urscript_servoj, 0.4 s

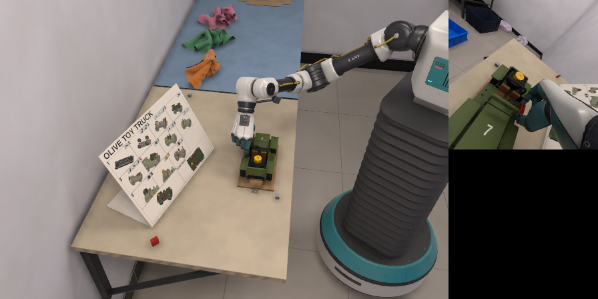R joints 28 44 85 63 -80 -32, 527 -442 866, -1 1 -100, 86 51 0, 9, tips 15 31 124, 15 64 125, 6 45 62, -10 43 56, -22 42 51. Torso joints 311. Base. Camera 1355 191 1877, -53 -48 -70, -66 75 -1
servoj([0.4913, 0.7660, 1.4871, 1.0997, -1.4014, -0.5565])
rq_move(231)
set_thumb([0.015, 0.031, 0.124])
set_index([0.015, 0.064, 0.125])
set_middle([0.006, 0.045, 0.062])
set_ring([-0.010, 0.043, 0.056])
set_little([-0.022, 0.042, 0.051])
set_torso([0.311])
set_base([0.000, 0.000, 0.0000])

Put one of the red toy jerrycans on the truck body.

servoj([0.4891, 0.7543, 1.4671, 1.0932, -1.3905, -0.5791])
rq_move(255)
set_thumb([0.016, 0.045, 0.120])
set_index([0.017, 0.051, 0.121])
set_middle([0.006, 0.044, 0.063])
set_little([-0.021, 0.041, 0.052])
set_base([0.000, 0.000, 0.0003])
